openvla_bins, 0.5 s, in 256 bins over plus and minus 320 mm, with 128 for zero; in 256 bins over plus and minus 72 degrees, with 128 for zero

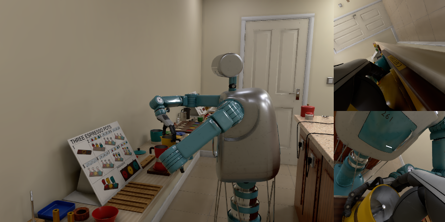R 9 156 1565, 0 99 16, 56 13 -82, 76, tips 15 3 125, 24 94 126, 6 94 125. L 13 265 1576, -76 24 60, -59 13 -80, 76, tips 15 -3 125, 23 -97 127, 6 -92 126. Base. Camera 551, 0 -99 -16

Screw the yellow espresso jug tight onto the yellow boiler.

128 129 128 128 186 137 162 128 128 128 128 128 128 128 128 128 128 128 128 128 128 128 163 128 128 128 128 128 128 128 128 128 128 128 128
